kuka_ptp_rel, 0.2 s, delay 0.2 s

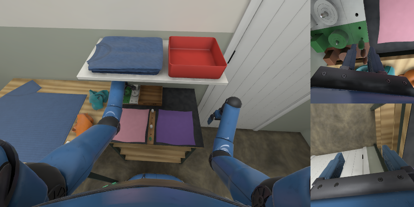R joints 23 19 84 0 -103 -23, 516 -396 23, 0 0 -100, 0 100 0, 94. L joints 2 38 65 -11 -98 65, 665 277 92, 7 18 -98, -93 37 0, 30. Torso joints 619. Head 3 54. Camera 103 4 794, 58 3 -81, 5 -100 0

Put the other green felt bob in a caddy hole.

L: PTP_REL {A1 -2.20, A2 -5.43, A3 9.30, A4 0.20, A5 -3.13, A6 -3.91}
